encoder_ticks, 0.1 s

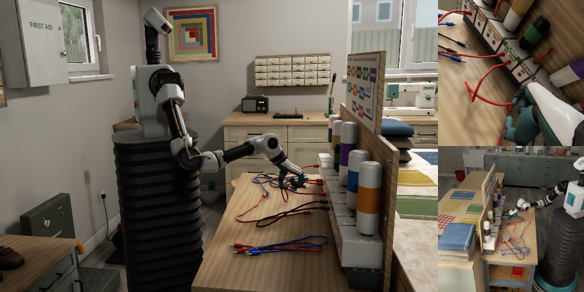R joints -3 35 106 22 -68 22, 431 -410 89, -4 -1 -100, 98 -19 -4, 13, tips 17 27 107, 17 67 108, 6 44 74, -10 40 66, -21 39 59. Torso joints 425. Base. Camera -276 -1624 593, 31 92 -22, 94 -33 -4
2014,2450,3259,2303,1274,2293,13,17,27,107,17,67,108,6,44,74,-10,40,66,-21,39,59,425,0,0,2048

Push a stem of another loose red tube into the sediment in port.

2010,2453,3266,2332,1284,2224,13,17,27,106,18,67,107,6,44,74,-10,40,66,-21,39,59,425,0,0,2048
